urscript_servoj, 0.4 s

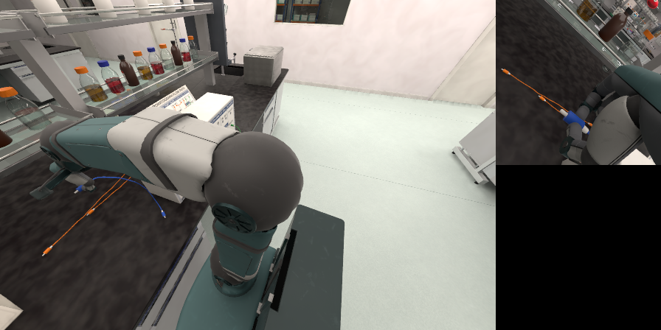R joints -2 -14 119 31 1, 502 30 1181, 12 2 -99, 99 1 12, 0, tips 19 35 106, 19 56 108, 7 45 63. Torso joints 606. Base. Head -66 46. Camera -27 99 1559, 29 -64 -72, -91 -41 0
servoj([-0.0306, -0.2492, 2.0760, 0.5471, 0.0241])
rq_move(254)
set_thumb([0.019, 0.035, 0.106])
set_index([0.019, 0.056, 0.108])
set_middle([0.007, 0.045, 0.063])
set_torso([0.606])
set_base([0.000, 0.000, 0.0000])
set_head([-1.1492, 0.7981])

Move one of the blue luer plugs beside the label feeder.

servoj([-0.1786, -0.1772, 2.1495, 0.4053, 0.2695])
rq_move(255)
set_thumb([0.022, 0.052, 0.096])
set_index([0.023, 0.039, 0.096])
set_middle([0.007, 0.044, 0.063])
set_base([0.000, 0.000, -0.0001])
set_head([-1.1465, 0.7980])
